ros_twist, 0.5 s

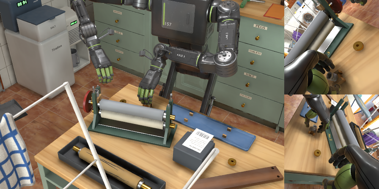R 432 -213 117, 0 -1 -100, 50 86 -1, 42, tips 15 18 124, 21 75 125, 4 75 125, -12 76 122, -28 78 109. L 413 -11 48, 4 7 -100, -98 20 -3, 41, tips 15 -19 124, 22 -74 125, 4 -75 125, -13 -75 122, -27 -77 109. Base. Camera 1578 539 1011, -72 -36 -59, -44 90 0

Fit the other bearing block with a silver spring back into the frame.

right_twist: {linear: {x: 0.000, y: 0.000, z: 0.000}, angular: {x: 0.00, y: 0.00, z: 0.00}}
right_gripper: {position: 0.042}
right_thumb: {thumb_x: 0.000, thumb_y: 0.000, thumb_z: 0.000}
right_index: {index_x: 0.000, index_y: 0.000, index_z: 0.000}
right_middle: {middle_x: 0.000, middle_y: 0.000, middle_z: 0.000}
right_ring: {ring_x: 0.000, ring_y: 0.000, ring_z: 0.000}
right_little: {little_x: 0.000, little_y: 0.000, little_z: 0.000}
left_twist: {linear: {x: 0.003, y: 0.004, z: -0.038}, angular: {x: -0.11, y: 0.02, z: 0.00}}
left_gripper: {position: 0.019}
left_thumb: {thumb_x: 0.000, thumb_y: -0.026, thumb_z: 0.000}
left_index: {index_x: -0.001, index_y: 0.022, index_z: 0.000}
left_middle: {middle_x: 0.000, middle_y: 0.025, middle_z: 0.000}
left_ring: {ring_x: 0.000, ring_y: 0.024, ring_z: 0.000}
left_little: {little_x: 0.000, little_y: 0.023, little_z: -0.001}
cmd_vel: {linear: {x: 0.000, y: 0.000}, angular: {z: 0.000}}
